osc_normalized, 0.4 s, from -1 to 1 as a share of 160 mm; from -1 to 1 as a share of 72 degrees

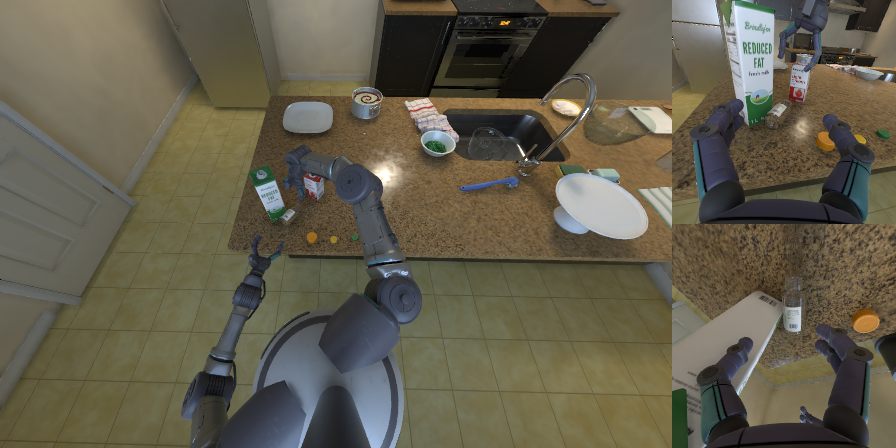R 477 -271 1057, 23 16 -96, -95 -19 -26, 52, tips 0 -32 96, 8 31 97, -8 31 97. L 389 -105 1040, 56 -83 -4, -83 -56 0, 66, tips 0 39 96, 8 -38 97, -8 -39 97. Camera 29 -46 1675, 36 -34 -87, -69 -72 0

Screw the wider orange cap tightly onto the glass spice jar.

[-0.002, -0.003, -0.020, -0.001, -0.001, -0.003, -0.26, 0.000, 0.000, 0.000, 0.000, 0.000, 0.000, 0.000, 0.000, 0.000, 0.002, -0.001, -0.024, 0.000, 0.000, 0.000, -0.59, 0.000, 0.000, 0.000, 0.000, 0.000, 0.000, 0.000, 0.000, 0.000]
